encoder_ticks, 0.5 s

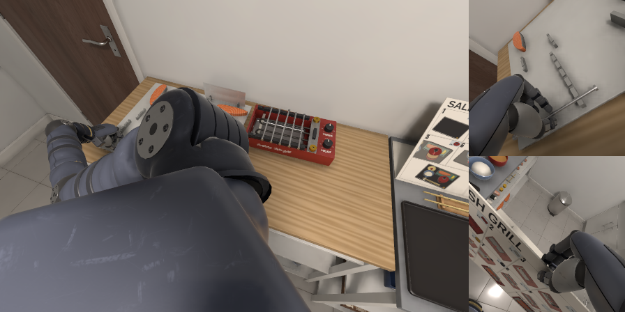R joints -4 124 7 125 93 -68 85, 417 -375 384, -16 14 -98, 73 -65 -21, 0, tips 15 39 124, 22 54 125, 4 50 126, -12 46 121, -27 50 109. L joints -50 14 95 54 85 -62 -69, -214 677 30, 1 0 -100, -61 -79 0, 1, tips 15 -35 125, 16 -59 126, 7 -44 74, -10 -40 66, -21 -39 60. Torso joints 847. Base. Head 73 56. Camera 72 68 696, 17 53 -83, 95 -30 0
1999,3460,2125,3475,3108,1273,3015,0,15,39,124,22,54,125,4,50,126,-12,46,121,-27,50,109,1477,2209,3126,2657,3020,1342,1258,1,15,-35,125,16,-59,126,7,-44,74,-10,-40,66,-21,-39,60,847,0,0,2048,2873,2686

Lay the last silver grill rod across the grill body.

2000,3460,2125,3475,3110,1272,3014,0,14,56,118,21,44,121,4,45,124,-11,43,120,-27,49,109,1478,2212,3126,2649,3020,1344,1251,0,16,-45,122,17,-49,123,7,-44,72,-10,-40,64,-21,-39,58,847,0,0,2048,2872,2685
